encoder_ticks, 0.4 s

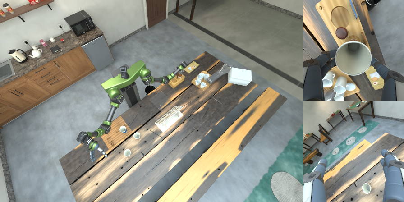R joints 58 71 87 78 -95 107, 578 -656 675, 84 -20 -51, -42 -83 -37, 126, tips 0 -75 146, 12 74 147, -12 74 147. L joints 80 45 76 -38 -102 -125, 124 853 229, 0 0 -100, -87 50 0, 73, tips 0 46 146, 12 -44 147, -12 -44 147. Torso joints 581. Base. Camera 958 -282 1850, -39 24 -89, 62 78 -6
2710,2860,3038,2938,969,3263,126,0,-75,146,12,74,147,-12,74,147,2960,2565,2911,1613,885,629,73,0,46,146,12,-44,147,-12,-44,147,581,0,0,2048

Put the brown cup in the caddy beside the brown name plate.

2710,2860,3038,2939,969,3263,126,0,-75,146,12,74,147,-12,74,147,2960,2520,2891,1621,937,671,70,0,44,146,12,-43,147,-12,-42,147,581,0,0,2048
